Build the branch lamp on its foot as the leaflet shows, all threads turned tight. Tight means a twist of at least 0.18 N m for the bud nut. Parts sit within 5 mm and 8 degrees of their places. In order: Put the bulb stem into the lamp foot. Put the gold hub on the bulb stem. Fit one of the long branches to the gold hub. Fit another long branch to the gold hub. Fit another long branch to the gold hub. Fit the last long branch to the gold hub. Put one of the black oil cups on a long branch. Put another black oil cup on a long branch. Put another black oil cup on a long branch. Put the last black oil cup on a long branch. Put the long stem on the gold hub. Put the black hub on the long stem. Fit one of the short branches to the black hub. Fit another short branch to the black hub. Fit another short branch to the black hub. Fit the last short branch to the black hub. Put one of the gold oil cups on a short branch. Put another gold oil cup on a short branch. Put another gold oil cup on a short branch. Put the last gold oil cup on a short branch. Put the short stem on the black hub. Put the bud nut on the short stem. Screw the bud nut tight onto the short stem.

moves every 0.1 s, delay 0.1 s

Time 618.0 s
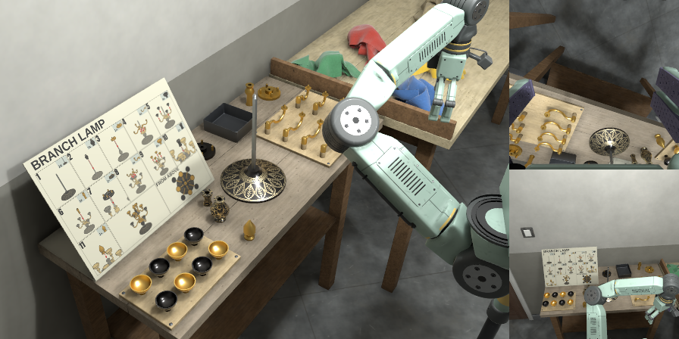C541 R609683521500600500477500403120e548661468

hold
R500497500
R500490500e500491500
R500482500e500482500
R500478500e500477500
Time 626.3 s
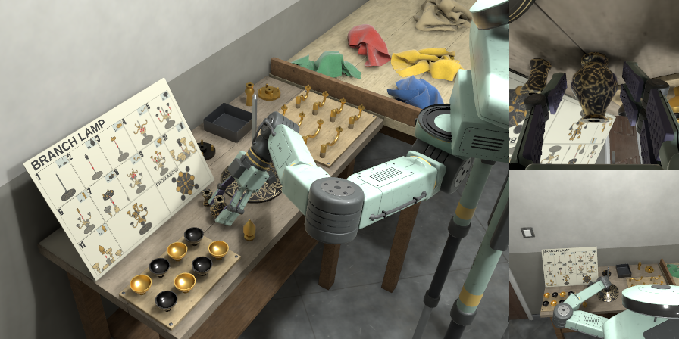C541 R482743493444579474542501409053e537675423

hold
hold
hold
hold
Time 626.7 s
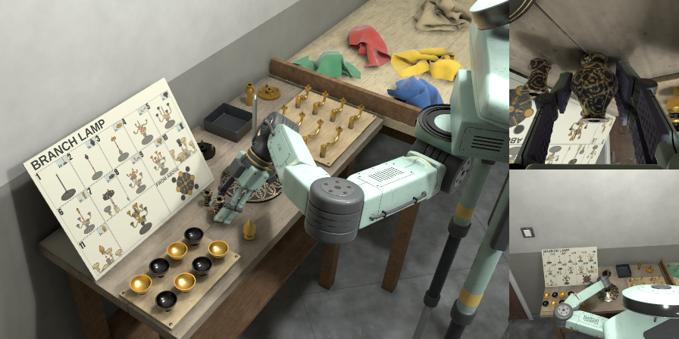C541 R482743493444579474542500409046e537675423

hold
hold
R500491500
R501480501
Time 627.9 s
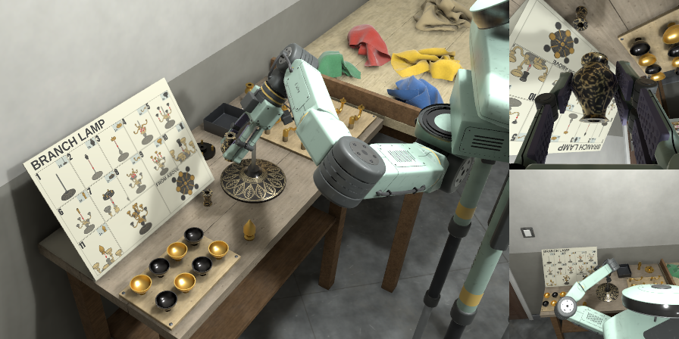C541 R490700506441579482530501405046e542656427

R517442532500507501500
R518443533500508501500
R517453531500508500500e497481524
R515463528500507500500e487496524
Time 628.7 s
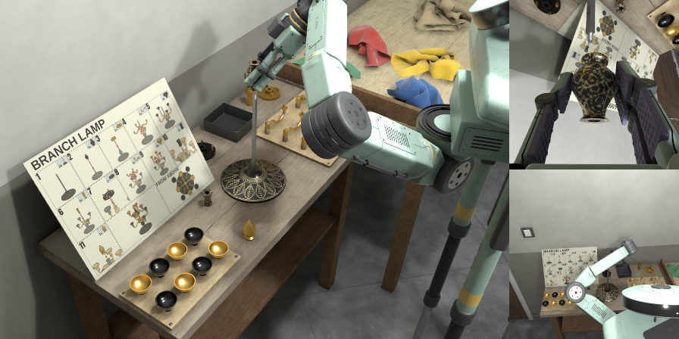C541 R502669529438579494511501401046e537645445

R501509501
R500503500
R501499500
hold
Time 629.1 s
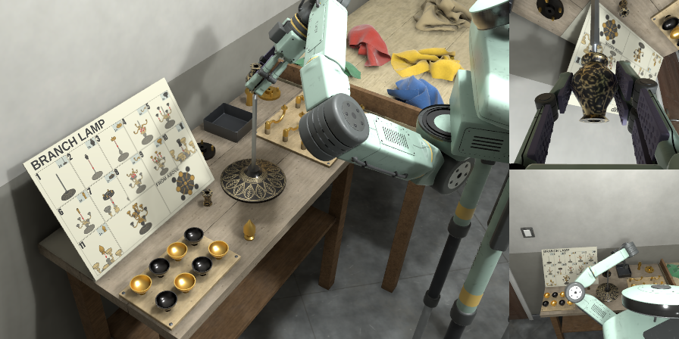C541 R503672529438579495509501400046e536646445

hold
R500501500
R501504500
R501505500
R500504500
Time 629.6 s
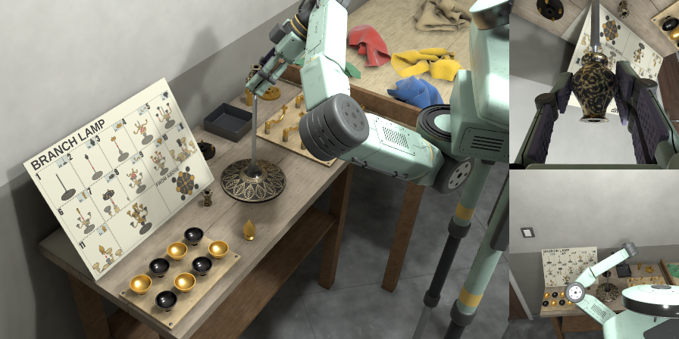C541 R503673529438579495509501400046e536646445

R500504500
R501504500
R501504500
R501504500
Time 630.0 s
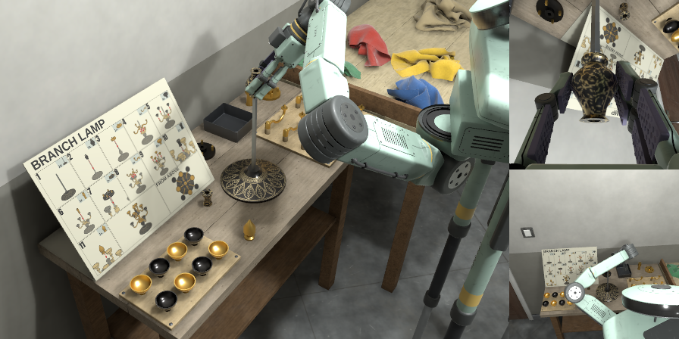C541 R503676530438579495509501400046e535647444

R501504500
R500505500
R500505500
R501504500
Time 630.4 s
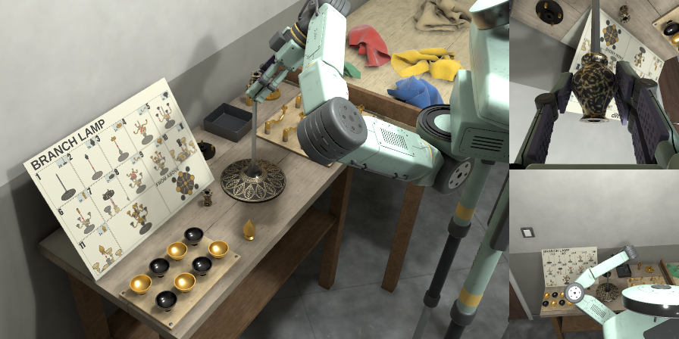C541 R503678530438579495509501400046e535648444

R501504500
R501503500
R500501500
hold
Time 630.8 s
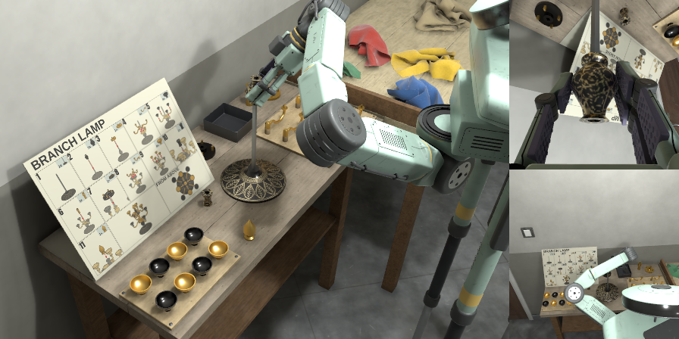C541 R503680530438579495509501400046e535648444

hold
hold
R501506500
R501515500
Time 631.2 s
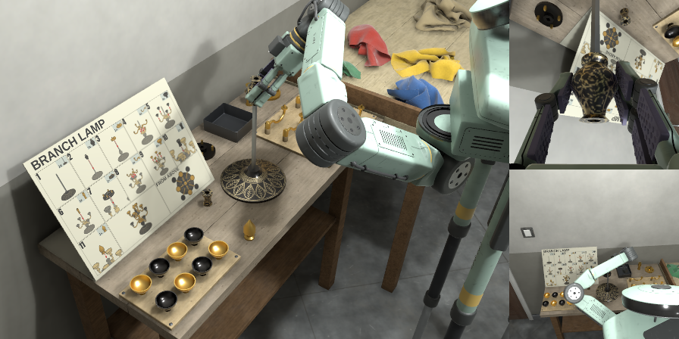C541 R503681530438579495509501400046e535648444

R501524500
R501528500
R501529500
R501529500e493513499
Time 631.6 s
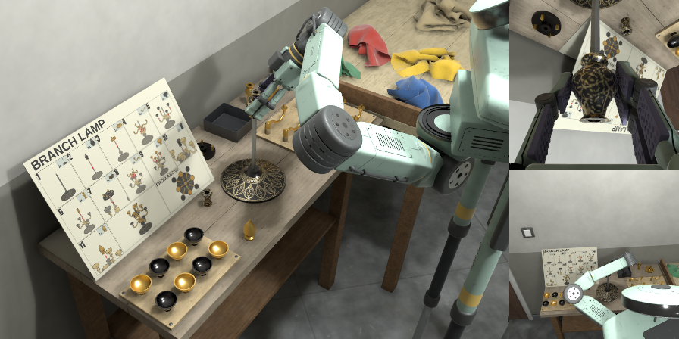C541 R503693529438578495509501400046e533652443

R501529500
R501529500
R501529500
R501529500
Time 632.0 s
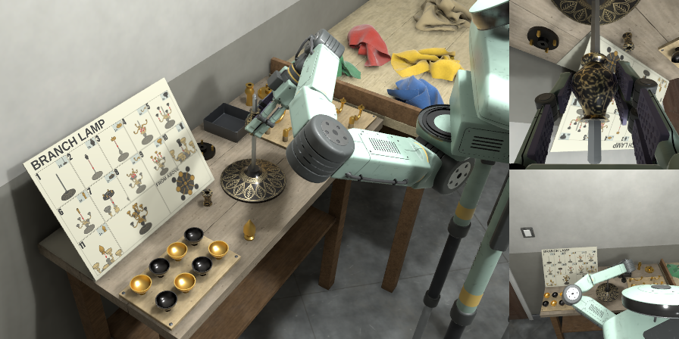C541 R503705529438579495509501400046e531656443

R501529500
R501529500
R501529500
R501529500e492515502
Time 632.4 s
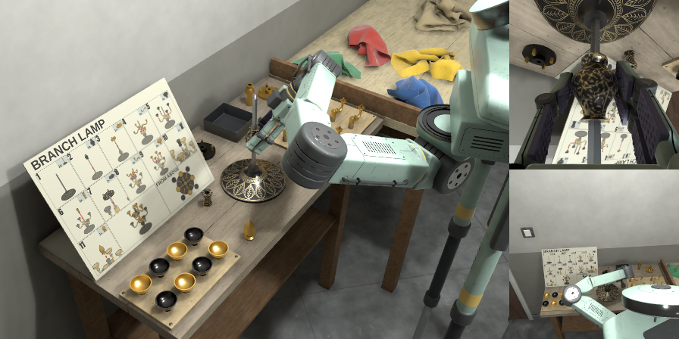C541 R503718530438579495509501400046e528660443

R501527500
R501526500
R501521500
R501513500
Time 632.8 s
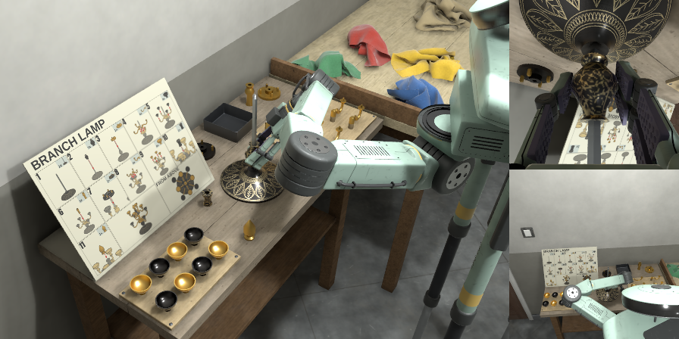C541 R503731530438579495509501400046e525667445

R501505500
hold
R501500500
hold
R500499500
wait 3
R500500500500500500510
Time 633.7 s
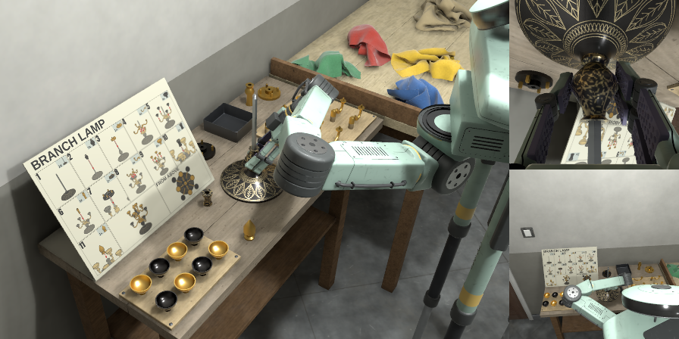C541 R503732529438579495509501400045e525668445

R500500500500500500508
hold
hold
R501500500
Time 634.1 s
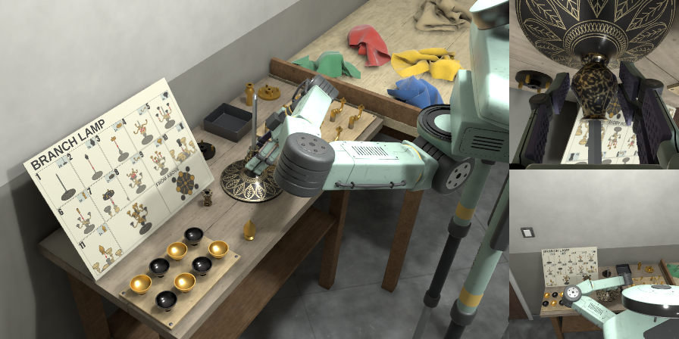C541 R503732530438579495509501400054e525668445

R505495500
R510488501
R518477503
R525469506
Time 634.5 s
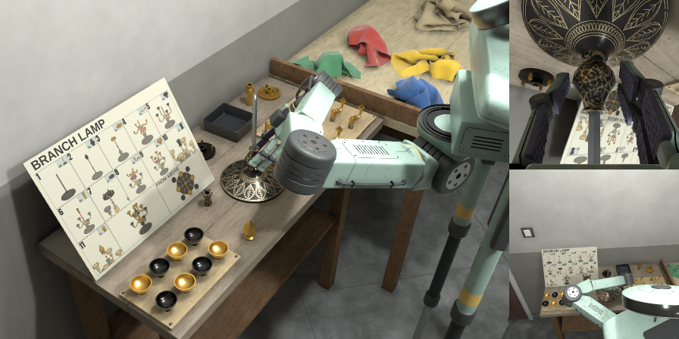C541 R506729530438579495509500400054e525666445

R529465519500499499500
R530466535500499498496
R527471552501498496500
R523479561501497494488e489488570
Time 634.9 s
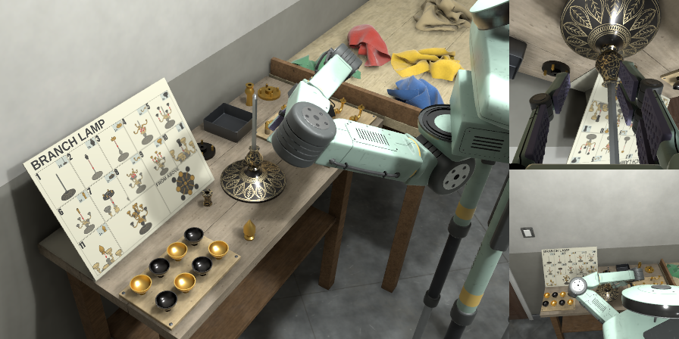C541 R518714540440580495510501400051e524658455

R517487565501497493500e492495572
R514492568501497493486e497498571
R511496568501497493500e502501567
R509499569502497493486e505507566
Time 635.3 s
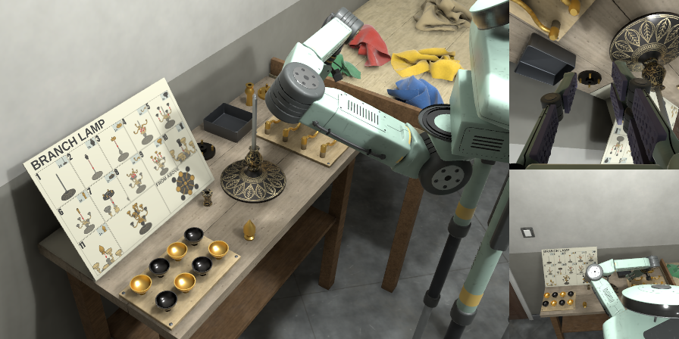C541 R526709571450586492516500401032e522654492

R507502569502497494500e508511563
R506505570502497494492
R504508570502497494500
R503511568503498494500
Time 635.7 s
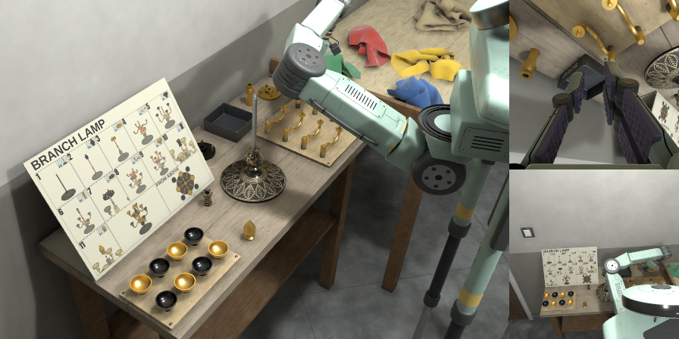C541 R529710596458590491520499402021e526658513

R501515568503498494500
R499519566503497494500
R498525561503497494500
R496531554503498495500
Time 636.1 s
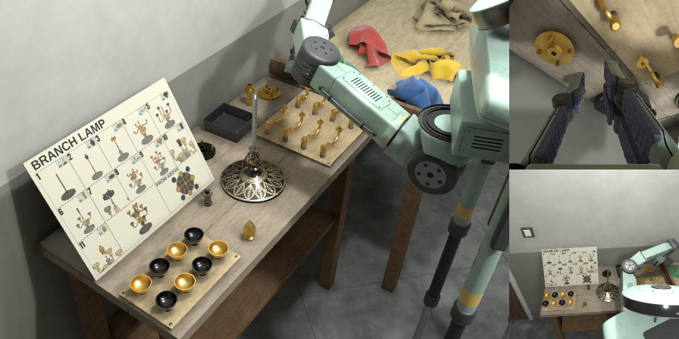C541 R530716624468594491525499403021e537666538

R493535541
R492535527502500499500
R492529513
R493521505501500501500
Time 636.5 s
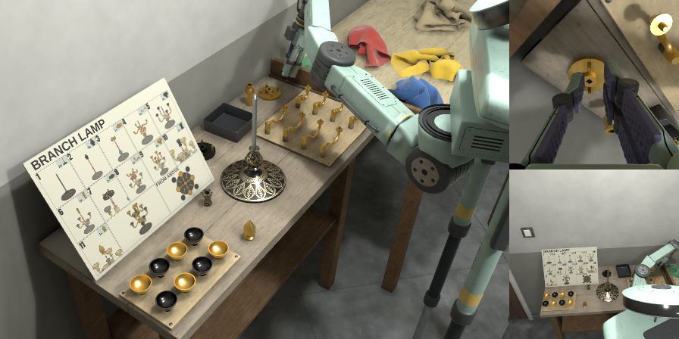C541 R529731640473596492527500404021e551679555

R495512501
hold
hold
hold
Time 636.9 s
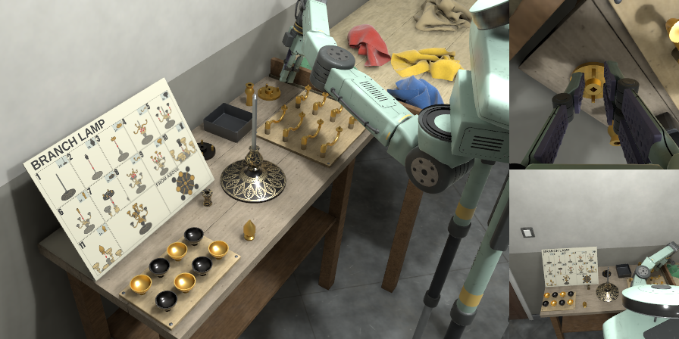C541 R528734640472596492527500404021e550680555

hold
R497507499500501500500
R494514499
R493520498
R494520498500501500500
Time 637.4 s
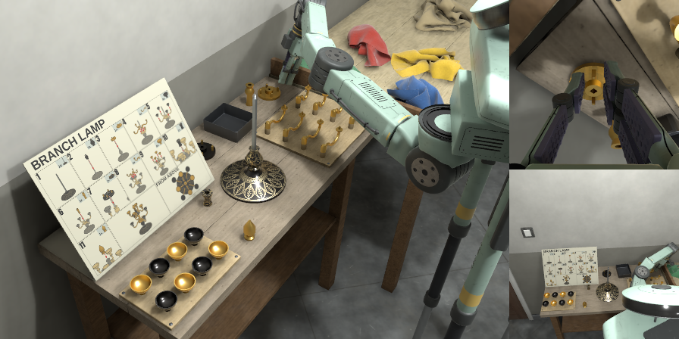C541 R526738640471596493526501403021e549682554

R495518498
R496513499
R498507500
hold
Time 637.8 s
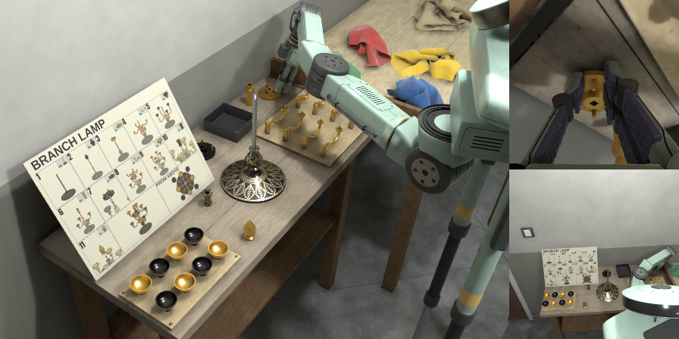C541 R524744639471596493525500403021e547685553

hold
R500500500500500500479
hold
hold
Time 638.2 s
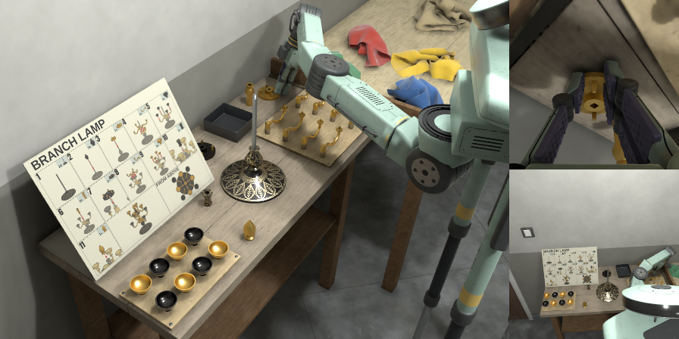C541 R524745639471596493525501403019e547685553

hold
hold
hold
hold
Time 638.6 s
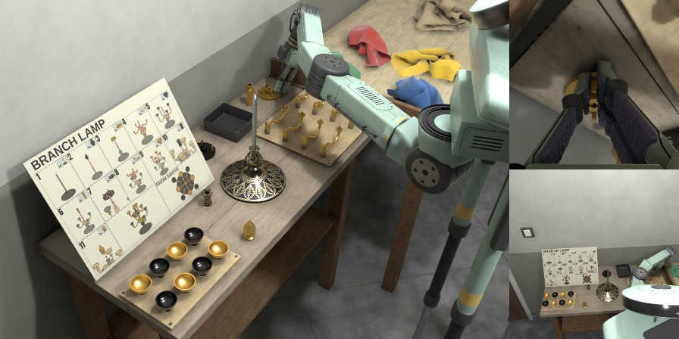C541 R524745639471596493525500403006e547685553

hold
hold
hold
R500492500
R500482499
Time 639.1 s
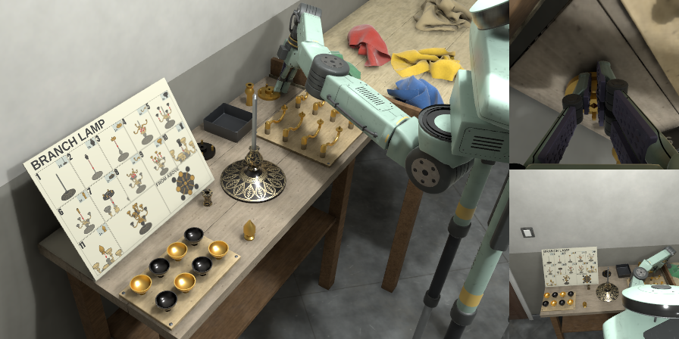C541 R524745639471596493525500403005e547685553

R502469492
R505460483
R509455471499501502500
R511455460499501502500
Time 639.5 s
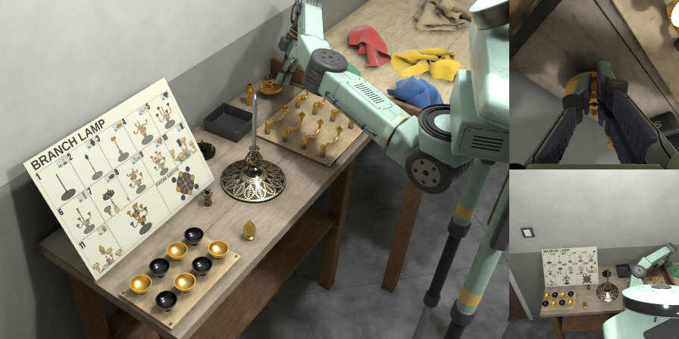C541 R525732635471596493525501403005e542676547

R513457451499501502500
R511461448
R510462446499501501500e478476455
R508463446498501501500
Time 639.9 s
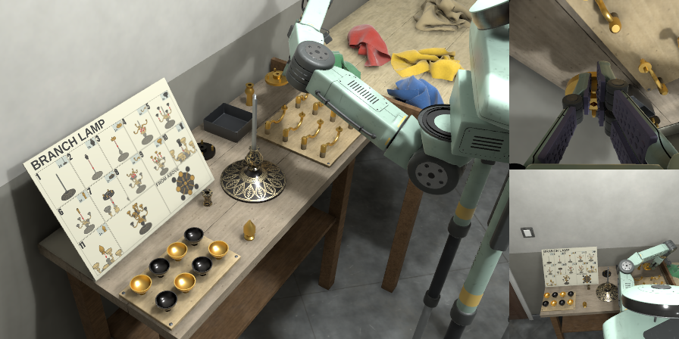C541 R530715614469595494523501403005e530664527

R506464445
R505464444499500502500
R502465444499501502500
R500465443
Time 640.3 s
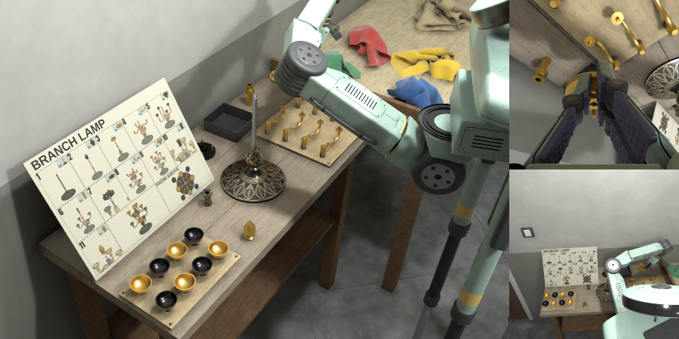C541 R532700592467594494522502402005e525655507

R497465443498501502500
R495466444
R492466444499501502500
R488467444499501502500e502496449
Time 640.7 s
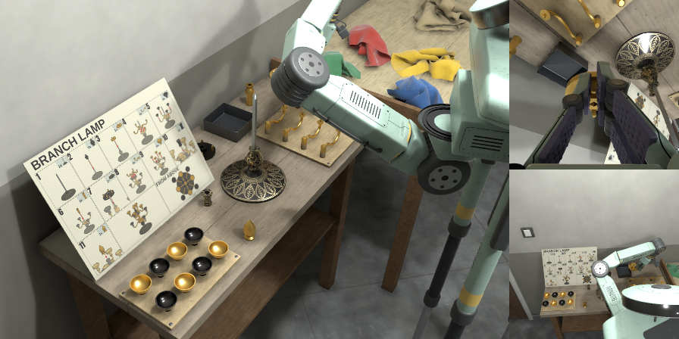C541 R531688571465593494520501402005e524649491

R484467444e504498450
R481470447499501502500e510495450
R478474450499501503500e514493450
R476480454e515496455
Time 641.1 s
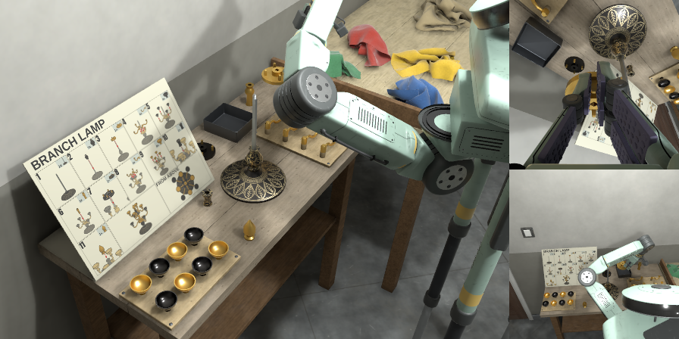C541 R524675548463593494519501402005e526648469

R476491464499501502500e509503466
R478501474499501502500
R485508486
R492511494499500502500
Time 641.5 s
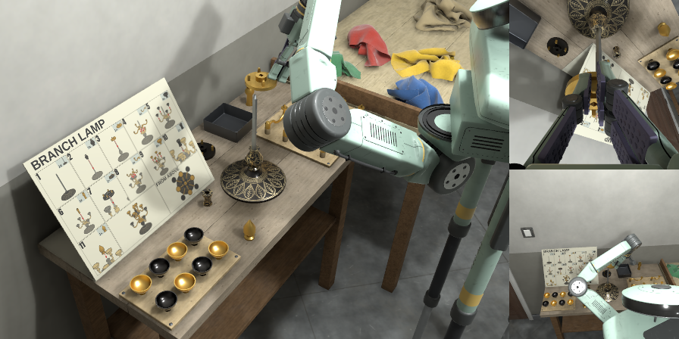C541 R514671532461592494517501401005e530649453

R498507499
hold
hold
hold
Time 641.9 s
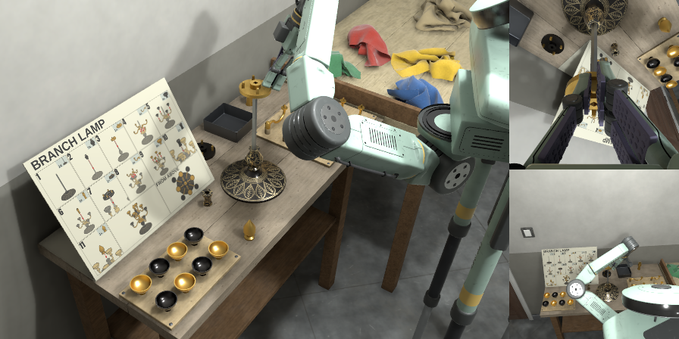C541 R512674531459591493517500401005e529651451

R500501501500500499500
R500504501501500498500e502499497
R500505501501500498500e505496495
R500504500e506495495
R500504500e506494495
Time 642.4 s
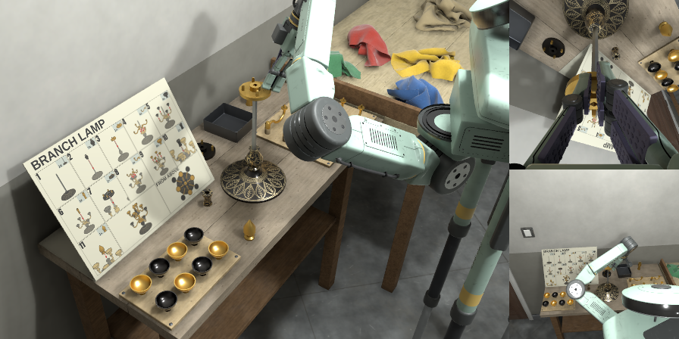C541 R512676531462592494517501401005e530651450

R500504499
R501504500
R501504500
R500504500
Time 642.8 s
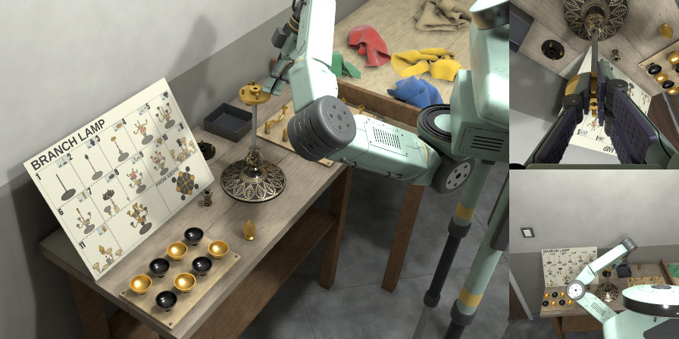C541 R512679531462592494517501401005e531650449

R500504500
R500505500
R501505500500500500500
R500505500
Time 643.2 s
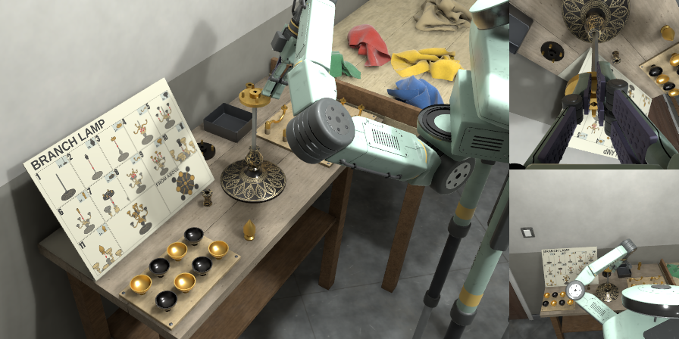C541 R512681531462592494517501402005e531651448

R500505500
R500505500
R501504500
R501504500
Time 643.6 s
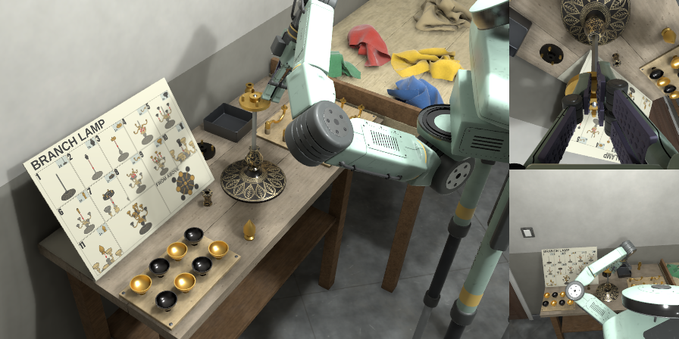C541 R512684531463593494517501402005e530652448

R500505500
R500504500
hold
hold
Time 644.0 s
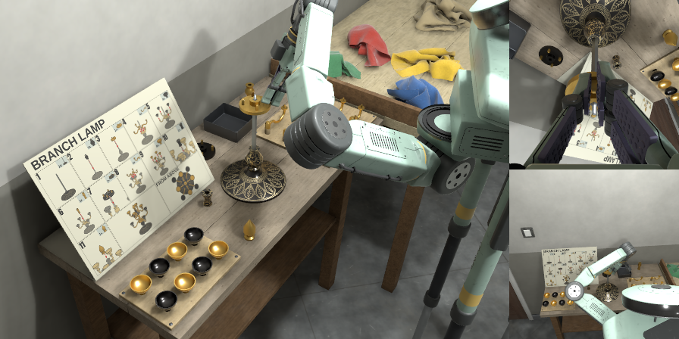C541 R512686531463593494517501402005e530653448

R501507500
R500515500
R500523500
R500527500
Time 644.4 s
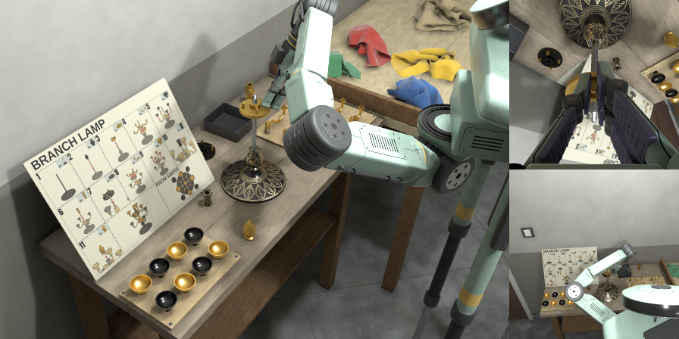C541 R512690531463593494517501402005e529655447

R501529500
R501528500
R500529500
R500528500
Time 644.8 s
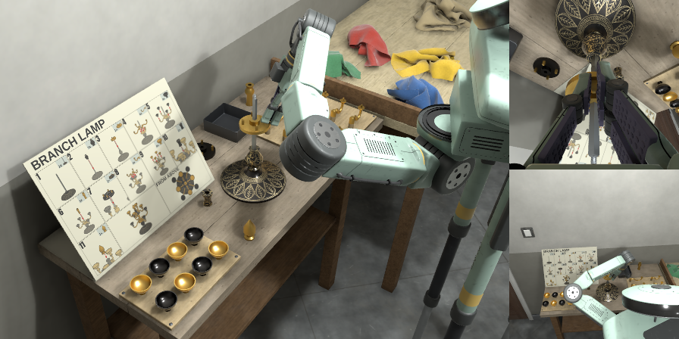C541 R512703531463593494517501402005e527661445

R501527500
R501525500
R501520500
R500513500
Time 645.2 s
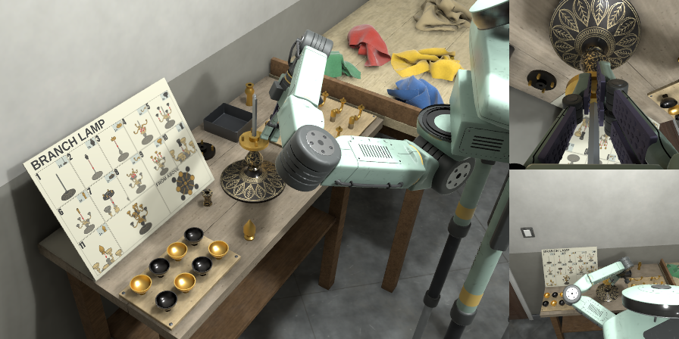C541 R512715531463593494517501402005e526665445

R500506500
hold
hold
R500500500500500500510
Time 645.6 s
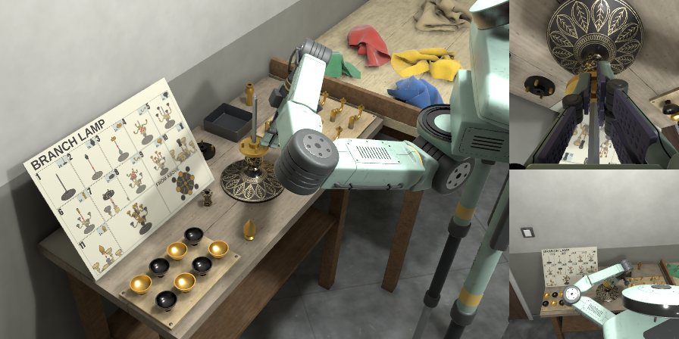C541 R512718531463593494517501402005e525666445

hold
hold
hold
R501499500
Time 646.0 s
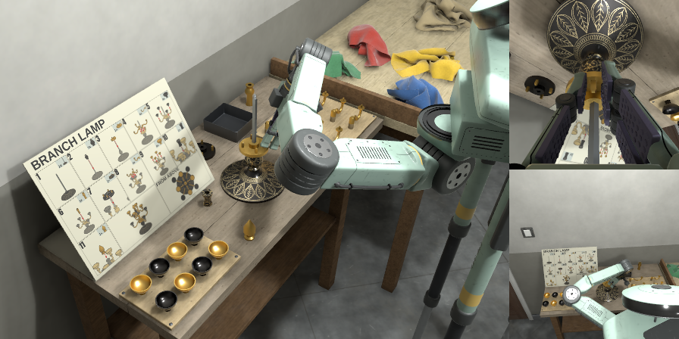C541 R512717531463593494517501402016e525666445

R503493501
R506487502500499500500
R511485506500494499500
R515487512500489498504
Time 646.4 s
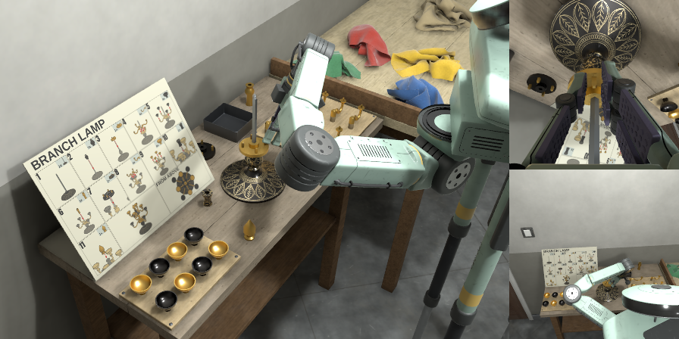C541 R514714532463593494519501402016e526664445

R522495525501483497500
R528505536501479497510
R532512545502476497500
R533516547502475496505
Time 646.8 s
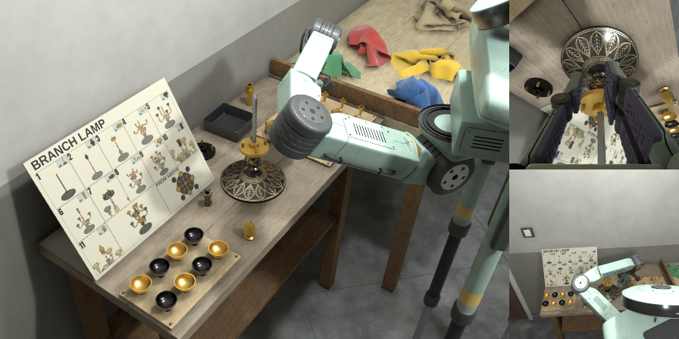C541 R524713543469594486543501410026e523657461

R532519546502476496500e493501561
R528520540502478497500e495507551
R523521533503480498500
R516519524503484498500
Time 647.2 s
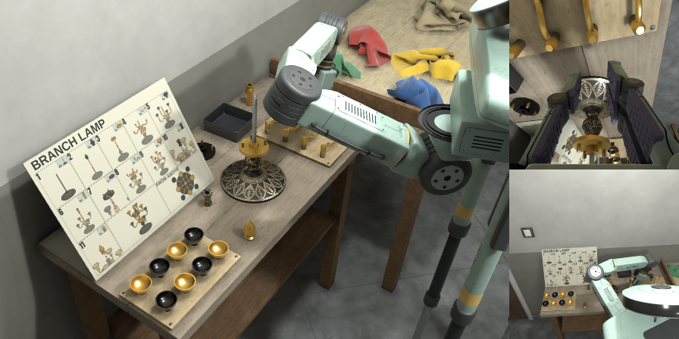C541 R537721561480596479571500430028e520657487

R510516514503488498500
R505513507502491499500
R502508502
hold
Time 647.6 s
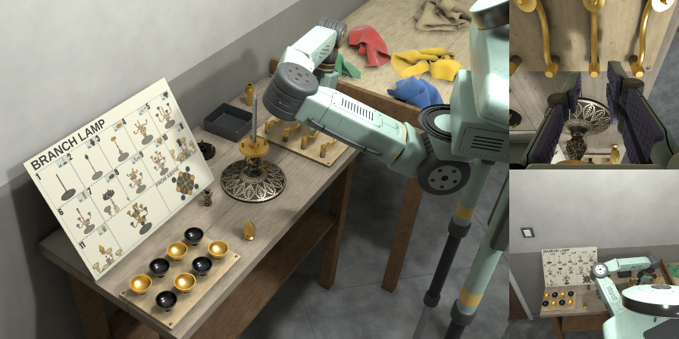C541 R541728567485596479582500443028e520660495

R500500500
hold
R500501500
R498507498
R497514497500500499500
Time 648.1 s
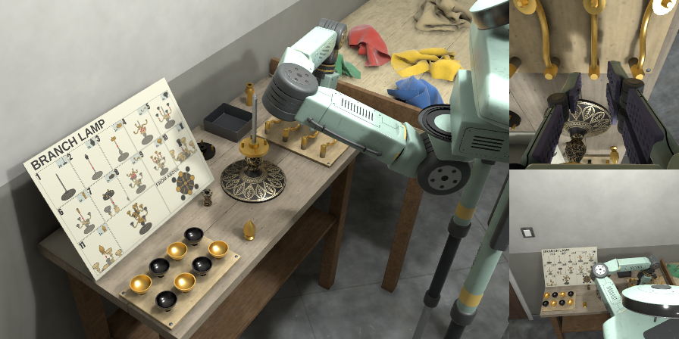C541 R541729567485597479582501443028e520660495

R497520495
R497521495
R497518496
R498513497
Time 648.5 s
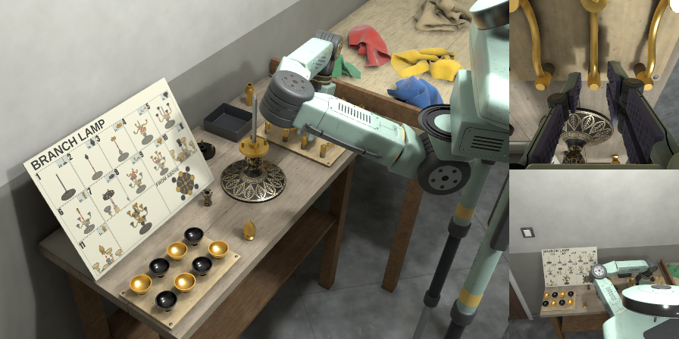C541 R539737565485597479582500443028e518664494

R499507498
hold
R500500500
R500500501500500500478
hold
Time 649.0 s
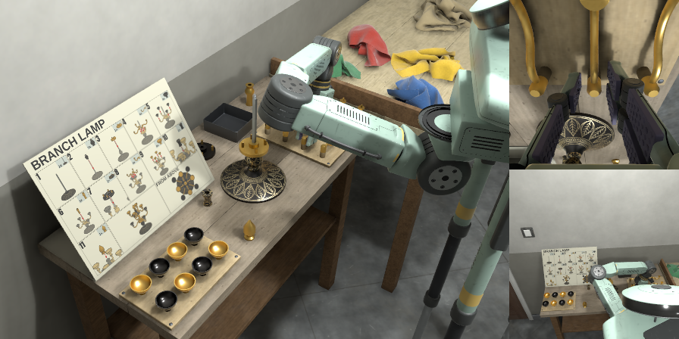C541 R539739564485597479582500443028e518665494

R500500500
hold
hold
hold
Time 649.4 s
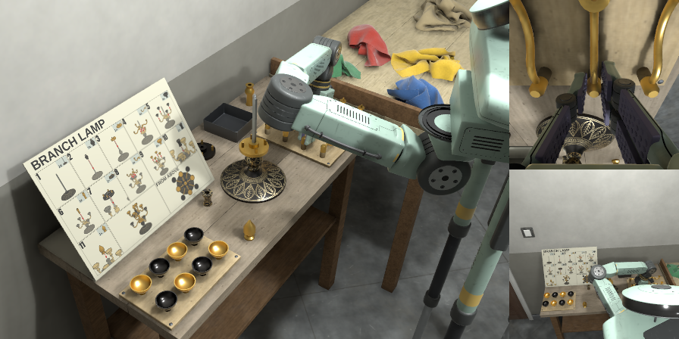C541 R539739564485597479582500443015e518665494

hold
hold
hold
hold
